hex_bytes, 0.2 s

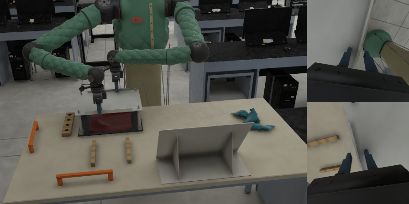R -314 873 1601, 0 100 0, -12 0 99, 36. L -246 872 1876, 0 100 0, -12 0 99, 36. Base. Camera 1029, -1 46 89, 100 2 0

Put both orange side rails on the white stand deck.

8077FA6DA800800800ACA8018046E1800800800ACA800800800
